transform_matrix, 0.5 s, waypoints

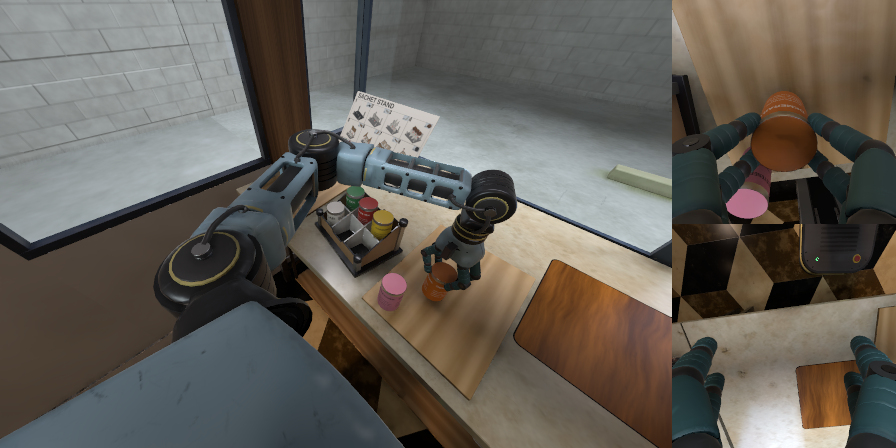R 343 -329 333, 0 0 -100, 0 100 0, 112, tips 19 -66 131, 19 66 131, -19 66 131, -19 -66 131. L 465 157 115, 0 -1 -100, -4 -100 1, 38, tips 19 27 130, 19 -27 131, -19 -27 131, -19 27 131. Base. Head 55 45. Camera 100 66 561, 40 58 -71, 82 -57 0
right matrix: -1.000 0.000 -0.003 0.343 0.000 1.000 0.002 -0.329 0.003 0.002 -1.000 0.333; gripper: 0.112; thumb: 0.019 -0.066 0.131; index: 0.019 0.066 0.131; middle: -0.019 0.066 0.131; ring: -0.019 -0.066 0.131
left matrix: 0.999 -0.043 -0.001 0.465 -0.043 -0.999 -0.006 0.157 -0.001 0.006 -1.000 0.115; gripper: 0.038; thumb: 0.019 0.027 0.130; index: 0.019 -0.027 0.131; middle: -0.019 -0.027 0.131; ring: -0.019 0.027 0.131
base: 0.000 0.000 0.000
head: 0.961 0.786

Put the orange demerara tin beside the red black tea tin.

right matrix: -1.000 0.000 -0.001 0.342 0.000 1.000 0.002 -0.329 0.001 0.002 -1.000 0.334
left matrix: 0.999 -0.054 -0.005 0.431 -0.054 -0.999 -0.001 0.303 -0.005 0.002 -1.000 0.237; gripper: 0.023; thumb: 0.018 0.016 0.128; index: 0.019 -0.008 0.125; middle: -0.019 -0.008 0.125; ring: -0.019 0.009 0.125
